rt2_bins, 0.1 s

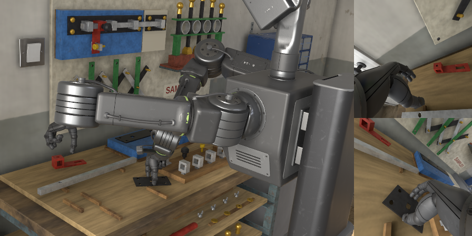R 412 46 29, 1 0 -100, 82 -57 1, 43, tips 12 12 104, 20 67 105, 5 69 105, -8 35 50, -18 34 45. L 583 254 126, 7 -5 -100, -92 -39 -4, 48, tips 12 -9 105, 20 -70 106, 5 -69 106, -9 -33 56, -18 -33 50. Base. Camera -448 1020 636, 60 -74 -30, -76 -65 9

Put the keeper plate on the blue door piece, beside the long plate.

0 128 128 137 128 128 128 167 128 129 128 128 128 128 128 128 128 128 128 128 128 128 128 134 125 125 126 126 141 104 128 128 128 128 128 128 128 128 128 128 128 128 128 128 128 128 128 128
